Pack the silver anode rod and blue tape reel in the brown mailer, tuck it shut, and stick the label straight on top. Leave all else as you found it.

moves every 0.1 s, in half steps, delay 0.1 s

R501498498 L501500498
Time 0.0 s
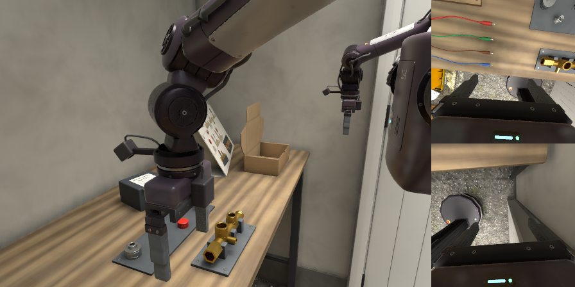C516 R630570531500600500540500592110e675473478 L488569342500600500539500592110e535473289

R501496498 L501496498
R501488498e499490502 L501488498e499488502
R502476497e499476502 L502476497e499476502
R502466497e499466502 L502466497e497466501
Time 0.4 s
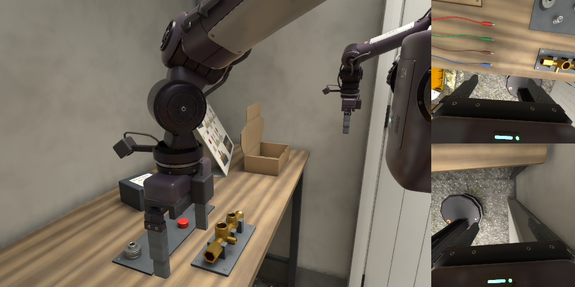C516 R630568531500600500539500592110e675470478 L487566342500600500539500592110e535471289

R502458497e499460502 L504458497e499460502
R501448498e498458499 L503450499e501456503
R501448498e498458499 L501450498e501456503
R501456498e499460502 L499456497e499460502
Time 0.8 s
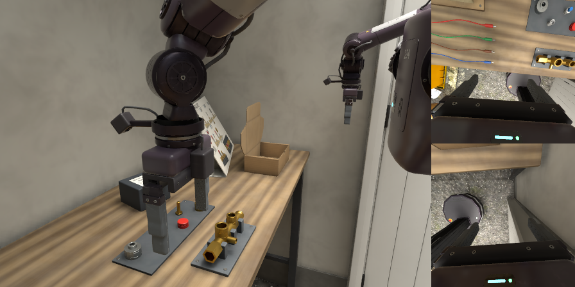C516 R630557531500600500539500592110e675461477 L488556342500600500540500592110e535461289

R501460498e498462503 L501460498e499460502
R501462498e498464503 L502464497e498462503
R501462498e499464502 L502464497e497462501
R502460497e499462502 L501460498e497462501
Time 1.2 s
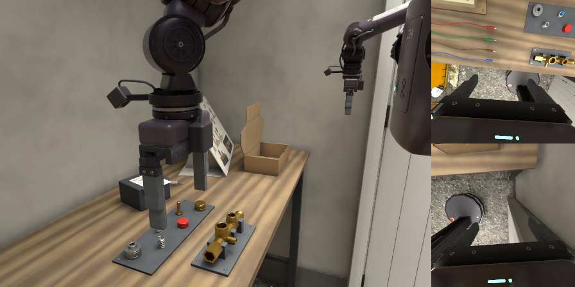C516 R630548531500600500539500592110e675453477 L488547342500600500539500592110e535453289

R502460497e499462502 L501460498e496460503
R503458499e499460502 L502460497e498458503
R503458499e499460502 L502458497e499458502
R501460498e498460503 L501460498e499460502
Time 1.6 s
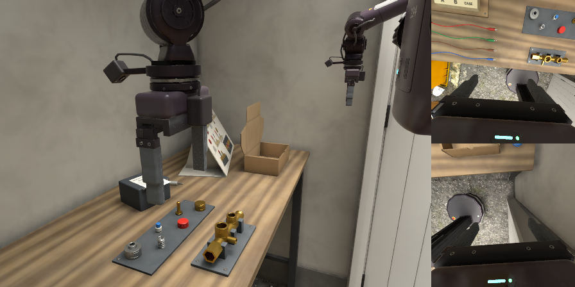C516 R630539531500600500539500592110e675444477 L488537342500600500540500592110e535444289

R502460497e498462503 L501462498e496460503
R502458497e499460502 L502458497e498458503
R501458498e499460502 L502460497e499458502
R501460498e498460503 L502460497e498460503
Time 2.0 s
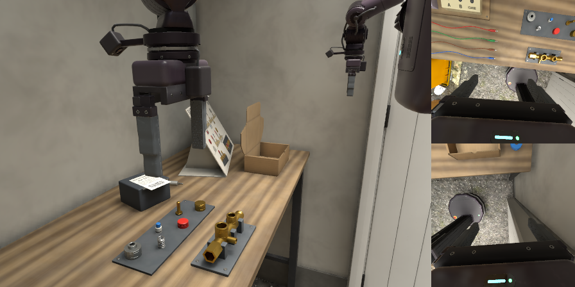C516 R630531531500600500539500592110e675435477 L488530342500600500539500592110e535435289

R501460498e498462503 L501460498e496460503
R502458497e499460502 L501458498e498460503
R502460497e499462502 L503462499e496462503
R502470497e499464506 L504470497e495464502
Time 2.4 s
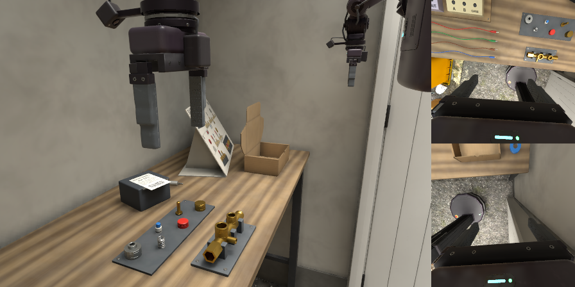C516 R630523531500600500539500592110e675426477 L488521342500600500539500592110e535427289

R501482498e498476508 L502482497e495474502
R501492498 Le496488503
hold
hold
